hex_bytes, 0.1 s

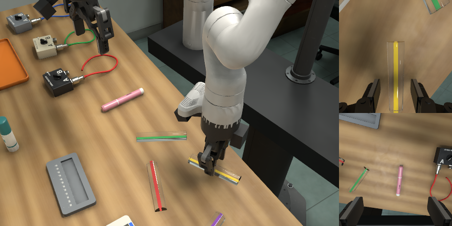R -165 443 659, 0 100 0, -65 0 76, 85. L 97 639 493, 0 100 0, 51 0 86, 44. Camera 679, 0 71 70, 100 0 0

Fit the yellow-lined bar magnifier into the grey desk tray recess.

8008008008008008000038048028258008008007D3
